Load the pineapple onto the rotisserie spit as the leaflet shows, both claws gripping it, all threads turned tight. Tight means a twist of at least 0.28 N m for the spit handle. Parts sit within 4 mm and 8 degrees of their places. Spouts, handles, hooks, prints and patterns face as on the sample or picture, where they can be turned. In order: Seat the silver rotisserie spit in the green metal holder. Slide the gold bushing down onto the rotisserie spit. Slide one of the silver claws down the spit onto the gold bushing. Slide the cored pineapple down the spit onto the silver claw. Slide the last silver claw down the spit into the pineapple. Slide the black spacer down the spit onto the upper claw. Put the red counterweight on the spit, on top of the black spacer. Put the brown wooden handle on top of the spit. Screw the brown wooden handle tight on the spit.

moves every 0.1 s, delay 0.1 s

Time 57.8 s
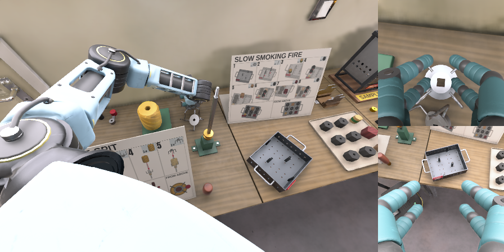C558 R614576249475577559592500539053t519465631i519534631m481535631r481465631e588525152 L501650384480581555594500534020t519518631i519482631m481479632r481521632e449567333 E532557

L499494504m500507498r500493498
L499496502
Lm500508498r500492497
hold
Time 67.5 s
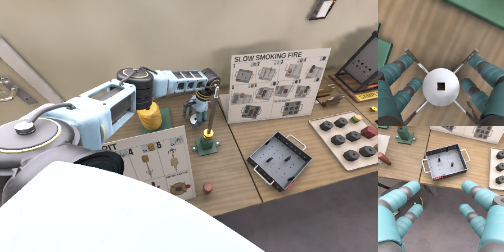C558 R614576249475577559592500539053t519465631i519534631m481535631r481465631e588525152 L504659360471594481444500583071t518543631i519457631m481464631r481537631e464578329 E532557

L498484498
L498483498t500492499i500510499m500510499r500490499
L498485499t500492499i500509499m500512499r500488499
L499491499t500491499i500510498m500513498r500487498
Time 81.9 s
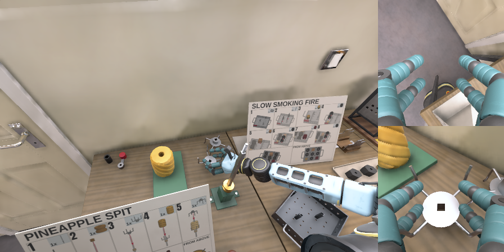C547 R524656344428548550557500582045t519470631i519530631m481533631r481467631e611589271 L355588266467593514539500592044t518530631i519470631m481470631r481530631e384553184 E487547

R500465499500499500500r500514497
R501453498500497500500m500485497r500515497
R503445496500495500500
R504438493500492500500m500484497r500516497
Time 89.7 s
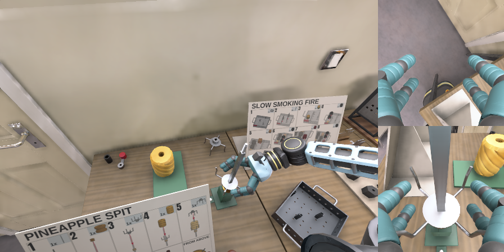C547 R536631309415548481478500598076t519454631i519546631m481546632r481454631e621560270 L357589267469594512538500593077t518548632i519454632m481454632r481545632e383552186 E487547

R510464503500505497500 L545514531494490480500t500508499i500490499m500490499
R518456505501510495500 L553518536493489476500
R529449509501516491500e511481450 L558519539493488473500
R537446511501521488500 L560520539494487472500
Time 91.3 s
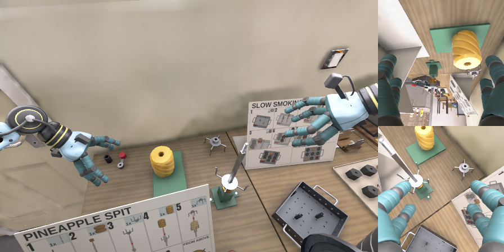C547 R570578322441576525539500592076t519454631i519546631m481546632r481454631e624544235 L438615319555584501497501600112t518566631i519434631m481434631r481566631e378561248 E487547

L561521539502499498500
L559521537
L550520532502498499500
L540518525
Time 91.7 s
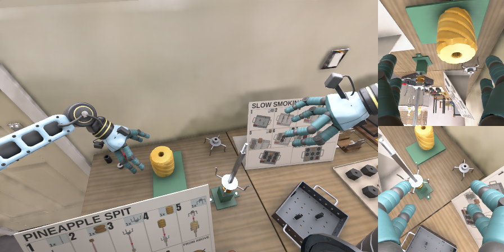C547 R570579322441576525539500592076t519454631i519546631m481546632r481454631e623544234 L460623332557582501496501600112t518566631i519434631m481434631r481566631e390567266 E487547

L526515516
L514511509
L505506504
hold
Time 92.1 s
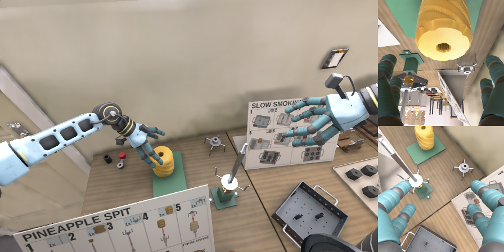C547 R570579322440576525539500592076t519454631i519546631m481546632r481454631e623544234 L471628339557582502495501600112t518566631i519434631m481434631r481566631e399570273 E487547

R499499499
L499500499500500499500
hold
hold
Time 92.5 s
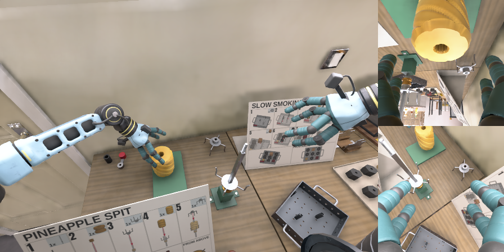C547 R570578322440576525539500592076t519454631i519546631m481546632r481454631e623544235 L472629340557582503495500600112t518566631i519434631m481434631r481566631e400571274 E487547

hold
hold
R498499498
L498499498
R498499498
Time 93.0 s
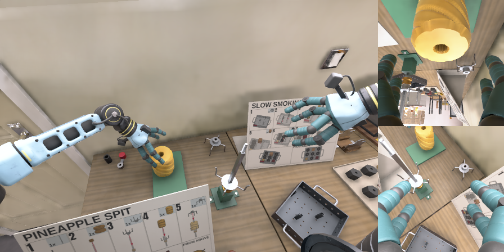C547 R570578322440576525539500592076t519454631i519546631m481546632r481454631e623544235 L471629340557582503495500600112t518566631i519434631m481434631r481566631e400571274 E487547

hold
hold
hold
L499502499
L499505499
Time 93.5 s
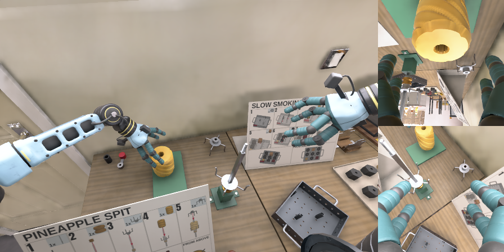C547 R570578322440576525539500592076t519454631i519546631m481546632r481454631e623544234 L471629340557582503495500600112t518566631i519434631m481434631r481566631e400571274 E487547

L499511499
L500517499501500501500
L500523499
L499527499e507509501
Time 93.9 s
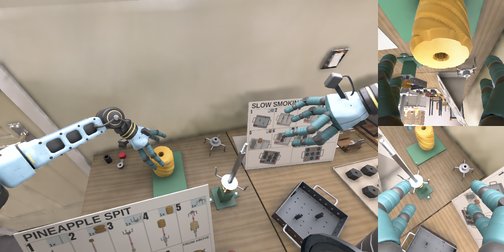C547 R570578322440576525539500592076t519454631i519546631m481546632r481454631e623544235 L471634340557582503495500600112t518566631i519434631m481434631r481566631e401572274 E487547

L498529499e508510501
L499528499
L499525498
L499519499
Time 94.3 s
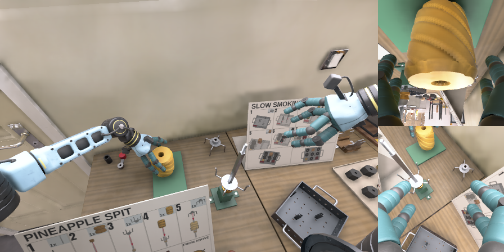C547 R570579322440576525539500592076t519454631i519546631m481546632r481454631e623544234 L471645340557582503495500600112t518566631i519434631m481434631r481566631e403577274 E487547

L499512499
L499506499
L499503499
hold
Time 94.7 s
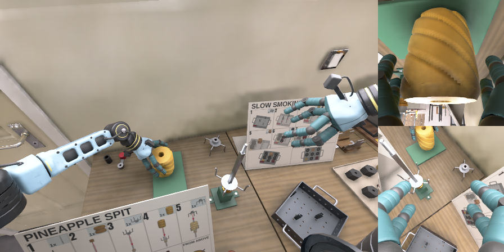C547 R570579322440576525539500592076t519454631i519546631m481546632r481454631e623544234 L471649340557582503495500600112t518566631i519434631m481434631r481566631e405579274 E487547

hold
Lt500494501i500506500m500506500r500494500
Lt500487500i500512500m500512500r500488500
Lt500488500i500512500m500512500r500488500
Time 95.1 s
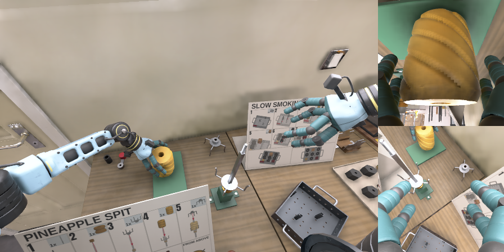C547 R570579322440576525539500592076t519454631i519546631m481546632r481454631e623544234 L471649340557582503495500600109t518562631i519437631m481437631r481563631e405579274 E487547

Lt500489500i500511500m500511500r500489500
Li500511500m500511500r500489500
Lt500499500i500500499m500501500r500501500
Lt500494500i500508501m500509501r500493501
Lt500488501i500517502m500518502r500482502
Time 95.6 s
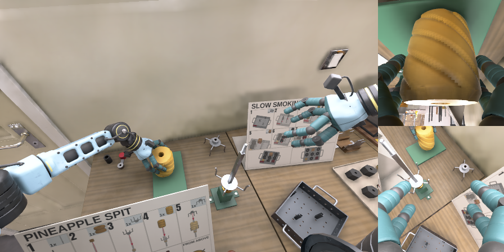C547 R570579322440576525539500592076t519454631i519546631m481546632r481454631e623544234 L471649340557582503495499600089t518552631i519447631m481446631r481554631e405579274 E487547

Lt500484501i500524501m500525501r500475501
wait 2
L500497498
L499494498
L499487499
L499480499
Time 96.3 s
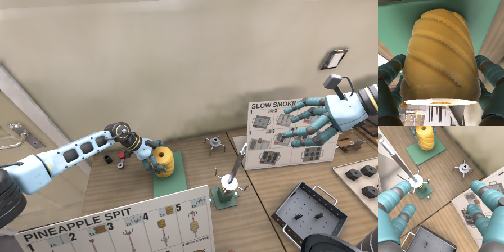C547 R570579322440576525539500592076t519454631i519546631m481546632r481454631e623544234 L471649340556583503495500600085t519550631i519449631m481448631r481551632e405579274 E487547

L500478499
L499479498
L499485498
hold
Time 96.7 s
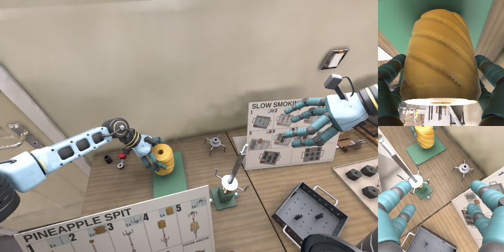C547 R570579322440576525539500592076t519454631i519546631m481546632r481454631e623544234 L471644340557582503495500600085t519550631i519449631m481448631r481551632e403577274 E487547

hold
hold
L499497498
hold
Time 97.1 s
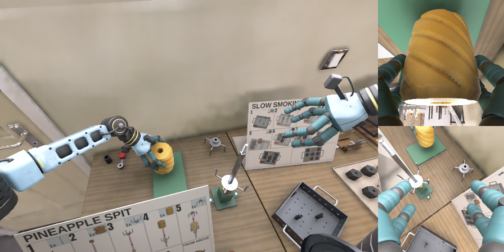C547 R570579322440576525539500592076t519454631i519546631m481546632r481454631e623544234 L471642340557582503495500600085t519550631i519449631m481448631r481551632e403576273 E487547

hold
hold
L499497498
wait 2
L499492497
L500486497
L503476496
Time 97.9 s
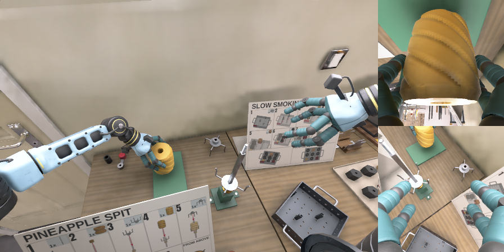C547 R570579322440576525539500592076t519454631i519546631m481546632r481454631e623544234 L471641339557582503495500600085t519550631i519449631m481448631r481551632e403576273 E487547

L508466494
L515455490
L520448487500501499500
L526443484
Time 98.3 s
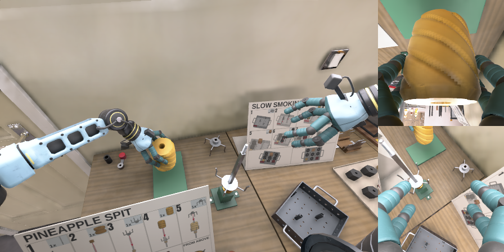C547 R570579322440576525539500592076t519454631i519546631m481546632r481454631e624544234 L475630338556582504495499600085t519550631i519449631m481448631r481551632e401571273 E487547

L529441482500502500500
L531441481
L532441481500502500500
L532442481
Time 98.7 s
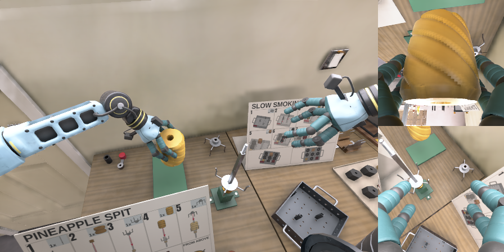C547 R570579322440576525539500592076t519454631i519546631m481546632r481454631e623544234 L485610332556583503496499600085t519550631i519449632m481448631r481551632e400563275 E487547

L532441482500502499500e512471511
Re501504502 L532442481
L532442481500502500500
L533443480500502500500
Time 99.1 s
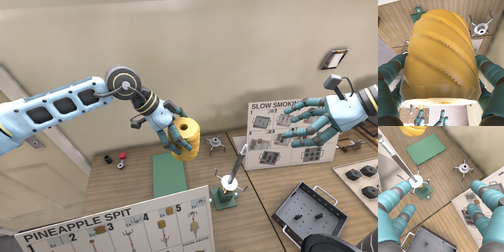C547 R570579322440576525539500592076t519454631i519546631m481546632r481454631e623544234 L497591326556583502498499600085t519550631i519449632m481448631r481551632e404553279 E487547

L534443481
L536444480500502499500
L537447479500502500500
L540450478501502500500
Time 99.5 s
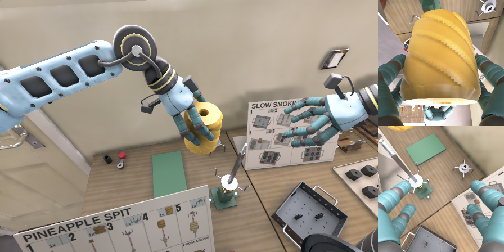C547 R570579322440576525539500592076t519454631i519546631m481546632r481454631e623545234 L508574320556583501500499600085t519550631i519449632m481448631r481551632e412543282 E487547

L543455478501502500500
L544463478501502499500
L542472479500502499500
L535483482
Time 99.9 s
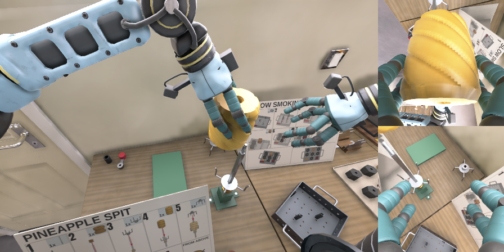C547 R569579322440576525539500592076t519454631i519546631m481546632r481454631e623545234 L525558312555584500503499600085t519550631i519449632m481448631r481551632e425534285 E487547

L526491486
L514498491
L505502495
L500502497
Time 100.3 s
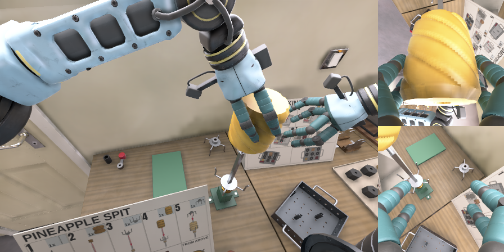C547 R569579322440576525539500592076t519454631i519546631m481546632r481454631e623545234 L534556308555583499503499600085t519550631i519449632m481448631r481551632e433530285 E487547

hold
hold
Li501523500r501478500
hold
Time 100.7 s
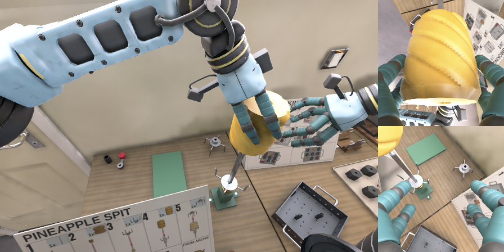C547 R569579322440576525539500592076t519454631i519546631m481546632r481454631e623545234 L535557308555583499503499600085t519550631i519449632m481448631r481551632e434531285 E487547

L498497498
L497499499
L497502499500501500500
L497506499
L497510498
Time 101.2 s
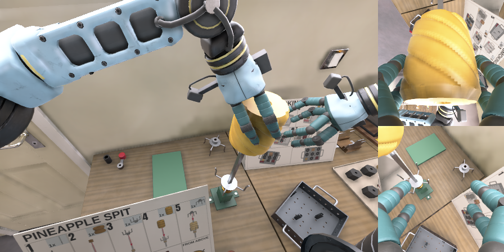C547 R569579322440576525539500592076t519454631i519546631m481546632r481454631e623545234 L535557308555583499504499600085t519550631i519449631m481448631r481551632e434531285 E487547

L497518498
L497526498
L498536499
L498544499
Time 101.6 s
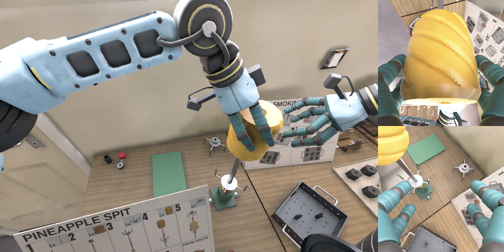C547 R569579322440576525539500592076t519454631i519546631m481546632r481454631e623545234 L535564308555583498504499600085t519550631i519449631m481448631r481551632e432534286 E487547

L498549498
L498551497
L497551498
L497550498
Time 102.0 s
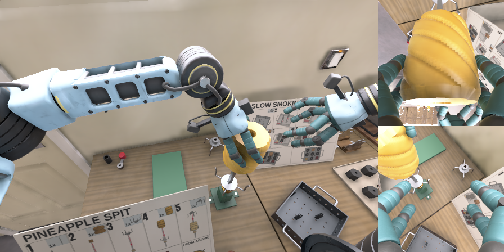C547 R569579322440576525539500592076t519454631i519546631m481546632r481454631e623545234 L535582309555583498504499600085t519550631i519449632m481448631r481551632e430542288 E487547

L497546498
L498541498
L498533498
L498525498
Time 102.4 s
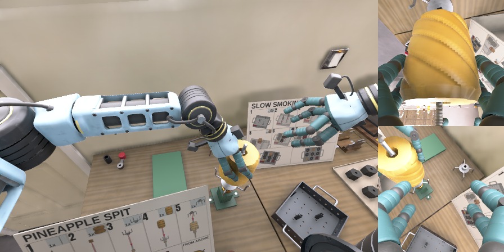C547 R569579322440576525539500592076t519454631i519546631m481546632r481454631e623545234 L535598309556583498504499600085t519550631i519449631m481448631r481551632e430550289 E487547

L498519498
L498517498
L498516498
L498515498
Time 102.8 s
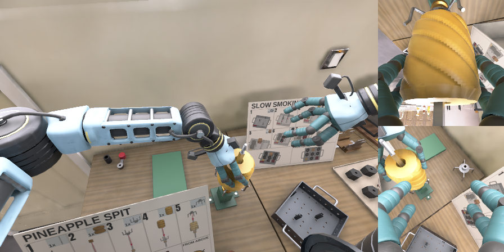C547 R569579322440576525539500592076t519454631i519546631m481546632r481454631e623545234 L534609309556583498504499600085t519550631i519449631m481448631r481551632e430554289 E487547

L498512498
L498507498i501523500m501524500r501478500e504501501
L498502498i501523500m501524500r501478500
L498499498i501523500m501524500r501478500
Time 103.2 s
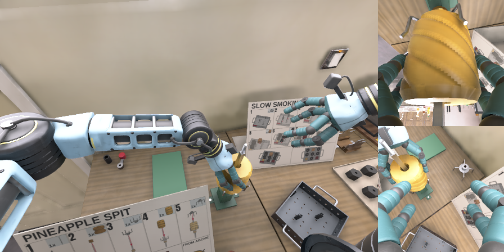C547 R569579322440576525539500592076t519454631i519546631m481546632r481454631e623545234 L534615309556583498504499600085t519550631i519449631m481448631r481551632e431557289 E487547

Li501523500m501524500r501478500
Li501523500m501524500r501478500
Li501523500m501524500r501478500
L500501498t499489501i501517501m501518501r501484501
Lt500496501i500506501m500506501r500495501
